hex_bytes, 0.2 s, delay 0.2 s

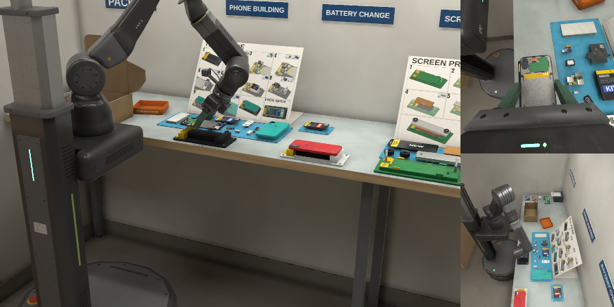R -94 583 1821, -51 81 28, 44 -3 90, 71. Camera 646, 0 36 93, 100 0 0

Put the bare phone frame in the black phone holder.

7EF7F981581880B80C790
